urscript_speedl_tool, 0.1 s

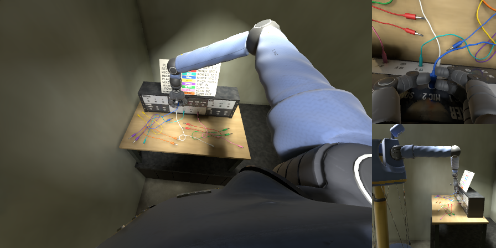R -59 723 733, 1 99 16, -100 0 5, 6, tips 0 -18 157, 15 9 160, -15 12 160. Head -19 53. Camera 857, 1 80 60, 100 -1 0

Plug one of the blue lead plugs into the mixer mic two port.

speedl(in_tool([0.000, 0.001, 0.000, 0.00, 0.00, 0.00]), a=5)
rq_move(255)
set_thumb([0.000, 0.000, 0.000])
set_index([0.000, 0.000, 0.000])
set_middle([0.000, 0.000, 0.000])
set_head([0.00, 0.00])
